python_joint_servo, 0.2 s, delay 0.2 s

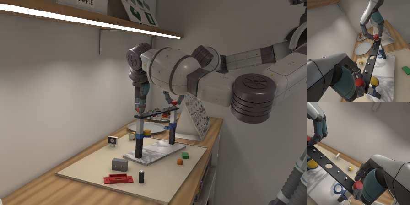R joints 85 23 -80 114 39 -102 92, 618 78 1066, 0 1 -100, 99 -17 0, 23, tips 21 35 153, 34 78 154, 9 80 153. L joints 64 55 -43 91 92 -75 -41, 708 322 1064, 1 1 -100, -41 91 0, 23, tips 22 -36 153, 34 -79 155, 9 -79 154. Torso joints 544. Base. Camera 303 1468 1327, 28 -94 -19, -95 -30 5
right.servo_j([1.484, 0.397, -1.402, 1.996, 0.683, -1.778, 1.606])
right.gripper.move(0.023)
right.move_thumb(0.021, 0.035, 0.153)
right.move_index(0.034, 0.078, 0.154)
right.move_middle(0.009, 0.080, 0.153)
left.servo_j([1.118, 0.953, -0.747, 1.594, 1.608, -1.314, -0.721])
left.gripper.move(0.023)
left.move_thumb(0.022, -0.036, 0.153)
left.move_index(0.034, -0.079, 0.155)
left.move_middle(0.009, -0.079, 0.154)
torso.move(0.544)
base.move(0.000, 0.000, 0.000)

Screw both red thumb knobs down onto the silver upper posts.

right.servo_j([1.491, 0.458, -1.411, 2.024, 0.705, -1.603, 1.386])
right.gripper.move(0.027)
right.move_thumb(0.020, 0.033, 0.153)
right.move_index(0.034, 0.081, 0.155)
right.move_middle(0.009, 0.083, 0.154)
left.servo_j([1.079, 0.996, -0.744, 1.687, 1.476, -1.206, -0.426])
left.gripper.move(0.027)
left.move_thumb(0.022, -0.034, 0.153)
left.move_index(0.034, -0.082, 0.155)
left.move_middle(0.009, -0.082, 0.154)
